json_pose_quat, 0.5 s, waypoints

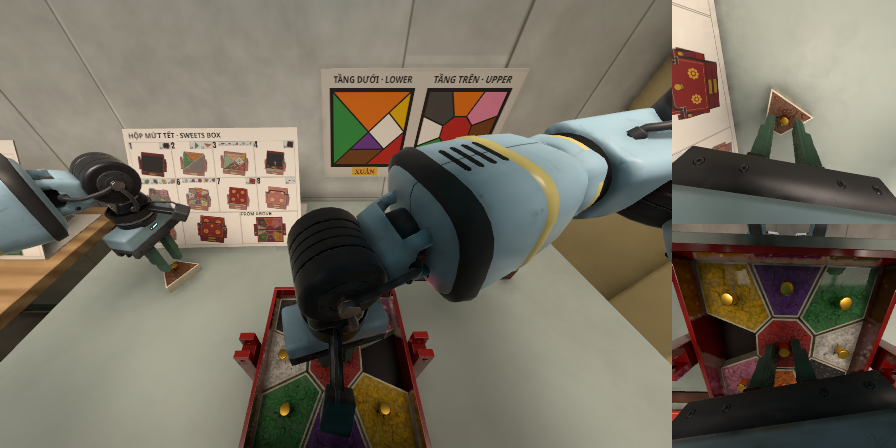R 337 1 96, 0 -1 -100, -27 96 -1, 23. L 540 371 58, 0 0 -100, -99 17 0, 25. Base. Head 0 41. Camera 219 0 451, 75 0 -66, 0 -100 0
{"right": {"position": [0.337, 0.001, 0.096], "rotation": [0.002, 0.134, -0.991, 0.004], "gripper": 0.023}, "left": {"position": [0.540, 0.371, 0.058], "rotation": [0.002, 0.646, -0.763, -0.001], "gripper": 0.025}, "base": [0.000, 0.000, 0.000], "head": [0.001, 0.724]}

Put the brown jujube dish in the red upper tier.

{"left": {"position": [0.540, 0.371, 0.039], "rotation": [0.002, 0.646, -0.763, 0.000]}}
